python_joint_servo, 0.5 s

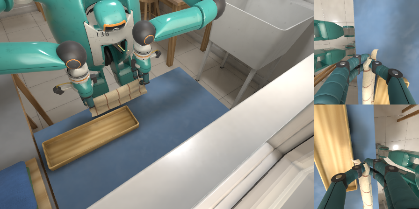R joints 68 66 -71 128 -95 83 77, 302 -198 88, -15 0 -99, -99 3 15, 0, tips 0 -8 146, 12 4 147, -12 4 147. L joints 78 34 -74 113 -96 89 93, 303 23 89, -15 1 -99, 99 -1 -15, 0, tips 0 9 145, 12 -3 147, -12 -4 146. Torso joints 484. Base. Camera 775 -249 615, -49 38 -78, 57 82 5
right.servo_j([1.191, 1.155, -1.247, 2.230, -1.659, 1.457, 1.352])
right.gripper.move(0.000)
right.move_thumb(0.000, -0.008, 0.146)
right.move_index(0.012, 0.004, 0.147)
right.move_middle(-0.012, 0.004, 0.147)
left.servo_j([1.364, 0.596, -1.300, 1.975, -1.677, 1.549, 1.620])
left.gripper.move(0.000)
left.move_thumb(0.000, 0.009, 0.145)
left.move_index(0.012, -0.003, 0.147)
left.move_middle(-0.012, -0.004, 0.146)
torso.move(0.484)
base.move(0.000, 0.000, 0.000)

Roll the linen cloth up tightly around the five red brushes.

right.servo_j([1.070, 1.433, -1.218, 2.174, -1.535, 1.406, 1.014])
right.move_thumb(0.000, 0.005, 0.139)
right.move_index(0.012, -0.006, 0.142)
right.move_middle(-0.012, -0.006, 0.143)
left.servo_j([1.423, 0.280, -1.298, 1.639, -1.604, 1.558, 1.590])
left.move_thumb(0.000, -0.004, 0.139)
left.move_index(0.012, 0.009, 0.141)
left.move_middle(-0.012, 0.004, 0.143)
